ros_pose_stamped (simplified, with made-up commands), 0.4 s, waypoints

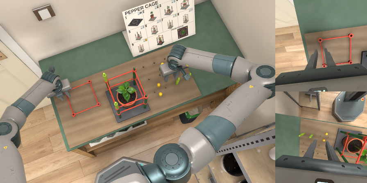R 415 -530 212, 0 0 -100, 17 99 0, 41. L 674 -21 62, 0 0 -100, -16 -99 0, 30. Base. Camera 114 -140 1428, 26 -16 -95, -54 -84 0
right_pose: {position: {x: 0.4155, y: -0.5296, z: 0.2117}, orientation: {x: -0.086, y: -0.996, z: 0.000, w: 0.002}}
right_gripper: {position: 0.0406}
left_pose: {position: {x: 0.6743, y: -0.0206, z: 0.0621}, orientation: {x: -0.997, y: 0.078, z: -0.001, w: 0.001}}
left_gripper: {position: 0.0296}
base: {forward: 0.0000, left: 0.0000, turn_left: 0.000}

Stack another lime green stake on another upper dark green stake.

right_pose: {position: {x: 0.4152, y: -0.6036, z: 0.1174}, orientation: {x: -0.086, y: -0.996, z: 0.002, w: -0.001}}
left_pose: {position: {x: 0.6744, y: -0.0206, z: 0.0621}, orientation: {x: -0.997, y: 0.078, z: -0.001, w: 0.001}}
base: {forward: -0.0001, left: 0.0000, turn_left: 0.000}
